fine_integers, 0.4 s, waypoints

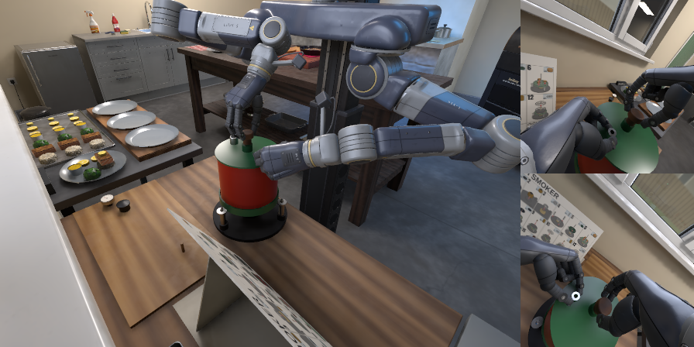R 342 38 284, 0 0 -100, 100 1 0, 28, tips 14 24 125, 24 67 125, 7 67 125, -10 42 56, -22 41 51. L 345 98 243, -24 -83 -50, -96 27 0, 5, tips 16 -31 124, 16 -57 126, 7 -45 63, -10 -43 56, -22 -42 51. Base. Camera 741 526 582, -56 -61 -56, -74 67 0
34243,3815,28439,-22069,-22346,-94,2770,1447,2433,12450,2386,6695,12488,662,6710,12549,-993,4248,5574,-2180,4122,5063,34535,9848,24285,13200,-17484,7614,533,1596,-3096,12408,1583,-5714,12575,672,-4544,6289,-1026,-4268,5614,-2181,-4188,5086,0,0,0

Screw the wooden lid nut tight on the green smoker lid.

34390,3680,28439,-13378,-28404,105,3643,1545,2130,12357,2398,7265,12475,661,7263,12544,-1004,4141,5600,-2064,3945,5215,34531,9813,24278,13284,-17469,7541,0,1609,-4611,11929,1804,-4256,12002,655,-4455,6337,-1051,-4301,5689,-2143,-4187,5075,-67,-49,10
